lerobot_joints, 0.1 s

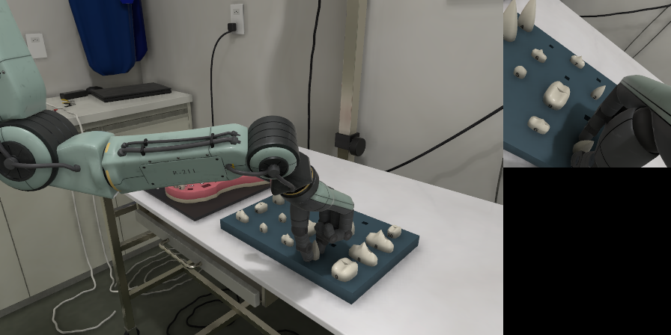R joints 36 6 90 26 -70 -46, 545 -213 804, 0 0 -100, 99 12 0, 5, tips 20 37 149, 21 70 151, 8 52 90, -13 48 80. Torso joints 717. Camera 138 -660 1209, 48 79 -38, 85 -53 -3
{"j1.pos": 35.6, "j2.pos": 6.3, "j3.pos": 90.4, "j4.pos": 25.7, "j5.pos": -69.7, "j6.pos": -45.9, "grip.pos": 4, "thumb_x.pos": 19.7, "thumb_y.pos": 37.2, "thumb_z.pos": 148.6, "index_x.pos": 21.4, "index_y.pos": 70.0, "index_z.pos": 150.6, "middle_x.pos": 8.1, "middle_y.pos": 52.3, "middle_z.pos": 89.7, "ring_x.pos": -13.3, "ring_y.pos": 48.2, "ring_z.pos": 80.2, "t1.pos": 717.3}

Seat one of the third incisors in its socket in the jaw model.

{"j1.pos": 35.6, "j2.pos": 6.3, "j3.pos": 90.3, "j4.pos": 25.6, "j5.pos": -69.7, "j6.pos": -45.9, "grip.pos": 2, "thumb_x.pos": 19.8, "thumb_y.pos": 36.8, "thumb_z.pos": 148.5, "index_x.pos": 22.5, "index_y.pos": 64.1, "index_z.pos": 150.6, "middle_x.pos": 7.2, "middle_y.pos": 52.3, "middle_z.pos": 89.3, "ring_x.pos": -13.6, "ring_y.pos": 48.2, "ring_z.pos": 79.9, "t1.pos": 717.2}
